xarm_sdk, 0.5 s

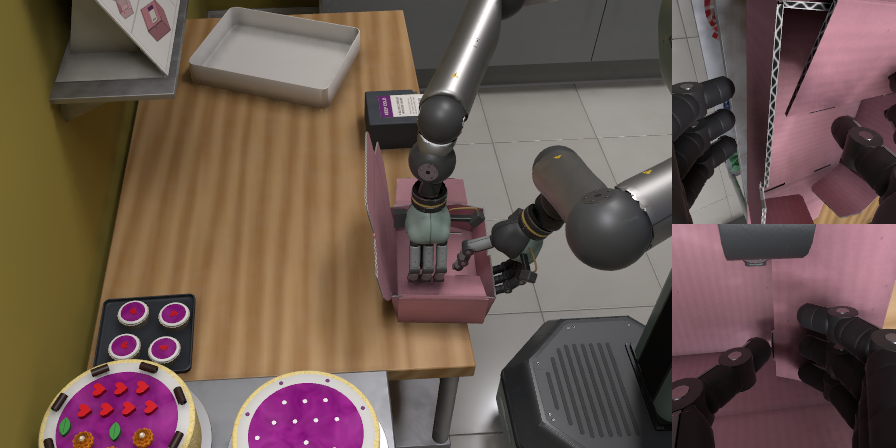R 551 121 899, 1 14 -99, 1 99 14, 18, tips 0 -18 145, 23 18 146, 0 17 146, -23 16 146. L 446 115 876, 49 -9 -87, 87 -5 49, 66, tips 0 42 145, 23 -41 147, 0 -41 147, -23 -41 146. Base. Camera 736 1036 1992, -2 -69 -73, -100 5 -2
right.set_servo_cartesian([551.3, 120.6, 899.4, 172.0, 0.6, 179.1])
right.set_gripper_position(121)
right.move_thumb(0.0, -18.3, 144.9)
right.move_index(23.0, 17.7, 146.5)
right.move_middle(0.0, 17.4, 146.5)
right.move_ring(-23.0, 16.5, 146.5)
left.set_servo_cartesian([445.7, 115.0, 876.0, 150.6, 3.1, 85.1])
left.set_gripper_position(444)
left.move_thumb(0.0, 42.3, 145.1)
left.move_index(23.0, -40.5, 146.6)
left.move_middle(0.0, -41.3, 146.7)
left.move_ring(-23.0, -41.0, 146.5)
base.move(0.0, 0.0, 0.0)

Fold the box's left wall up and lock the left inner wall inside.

right.set_servo_cartesian([551.2, 121.1, 899.0, 172.0, 0.6, 179.2])
right.set_gripper_position(125)
right.move_thumb(0.0, -19.3, 145.3)
right.move_index(23.0, 18.3, 146.7)
right.move_middle(0.0, 18.0, 146.6)
right.move_ring(-23.0, 17.7, 146.7)
left.set_servo_cartesian([450.0, 139.1, 876.3, 152.7, 5.7, 85.1])
left.set_gripper_position(448)
left.move_thumb(0.0, 42.6, 145.1)
left.move_index(23.0, -41.6, 146.6)
left.move_middle(0.0, -41.8, 146.7)
left.move_ring(-23.0, -40.5, 146.5)
base.move(-0.1, 0.1, 0.0)
